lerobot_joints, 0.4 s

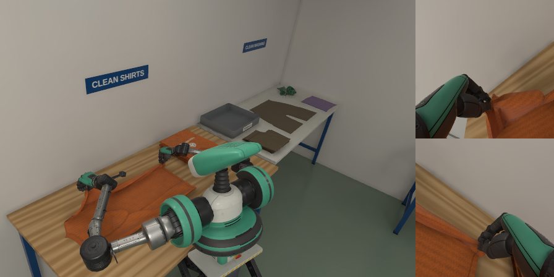R joints 81 34 -72 83 -139 48 -137, 708 -90 867, 26 11 -96, 93 23 28, 0, tips 15 38 125, 22 51 126, 6 49 126, -12 47 122, -28 49 109. L joints 43 79 -26 119 35 -62 55, 579 391 956, 36 17 -92, -90 -20 -39, 0, tips 14 -41 125, 21 -54 127, 2 -50 127, -13 -47 122, -28 -49 109. Torso joints 181. Base. Camera -589 691 1964, 65 -56 -51, -60 -79 11
{"right_j1.pos": 81.4, "right_j2.pos": 34.3, "right_j3.pos": -72.2, "right_j4.pos": 82.7, "right_j5.pos": -138.7, "right_j6.pos": 48.3, "right_j7.pos": -136.9, "right_grip.pos": 0, "right_thumb_x.pos": 15.4, "right_thumb_y.pos": 37.6, "right_thumb_z.pos": 125.2, "right_index_x.pos": 21.5, "right_index_y.pos": 51.1, "right_index_z.pos": 125.9, "right_middle_x.pos": 6.2, "right_middle_y.pos": 49.1, "right_middle_z.pos": 125.6, "right_ring_x.pos": -12.4, "right_ring_y.pos": 47.3, "right_ring_z.pos": 122.0, "right_little_x.pos": -27.8, "right_little_y.pos": 49.4, "right_little_z.pos": 109.3, "left_j1.pos": 42.7, "left_j2.pos": 79.2, "left_j3.pos": -26.5, "left_j4.pos": 118.8, "left_j5.pos": 34.7, "left_j6.pos": -62.5, "left_j7.pos": 54.7, "left_grip.pos": 0, "left_thumb_x.pos": 14.5, "left_thumb_y.pos": -40.9, "left_thumb_z.pos": 125.3, "left_index_x.pos": 21.2, "left_index_y.pos": -54.0, "left_index_z.pos": 126.7, "left_middle_x.pos": 2.5, "left_middle_y.pos": -49.7, "left_middle_z.pos": 126.6, "left_ring_x.pos": -12.9, "left_ring_y.pos": -47.1, "left_ring_z.pos": 121.6, "left_little_x.pos": -27.9, "left_little_y.pos": -49.4, "left_little_z.pos": 108.9, "t1.pos": 181.5, "forward.pos": 0.0, "left.pos": 0.0, "turn_left.pos": 0.0}

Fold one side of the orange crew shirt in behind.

{"right_j1.pos": 81.3, "right_j2.pos": 34.3, "right_j3.pos": -72.3, "right_j4.pos": 82.7, "right_j5.pos": -138.7, "right_j6.pos": 48.4, "right_j7.pos": -137.0, "right_grip.pos": 0, "right_thumb_x.pos": 19.3, "right_thumb_y.pos": 71.9, "right_thumb_z.pos": 108.5, "right_index_x.pos": 18.8, "right_index_y.pos": 30.6, "right_index_z.pos": 116.0, "right_middle_x.pos": 4.8, "right_middle_y.pos": 40.4, "right_middle_z.pos": 120.7, "right_ring_x.pos": -12.4, "right_ring_y.pos": 47.8, "right_ring_z.pos": 122.0, "right_little_x.pos": -27.8, "right_little_y.pos": 49.6, "right_little_z.pos": 109.3, "left_j1.pos": 43.0, "left_j2.pos": 79.0, "left_j3.pos": -26.5, "left_j4.pos": 118.6, "left_j5.pos": 35.2, "left_j6.pos": -62.7, "left_j7.pos": 54.2, "left_grip.pos": 1, "left_thumb_x.pos": 19.0, "left_thumb_y.pos": -74.6, "left_thumb_z.pos": 108.0, "left_index_x.pos": 19.2, "left_index_y.pos": -32.7, "left_index_z.pos": 117.3, "left_middle_x.pos": 4.9, "left_middle_y.pos": -38.5, "left_middle_z.pos": 120.3, "left_ring_x.pos": -12.9, "left_ring_y.pos": -47.0, "left_ring_z.pos": 121.6, "left_little_x.pos": -27.8, "left_little_y.pos": -50.0, "left_little_z.pos": 108.9, "t1.pos": 181.4, "forward.pos": 0.2, "left.pos": -0.1, "turn_left.pos": 0.0}
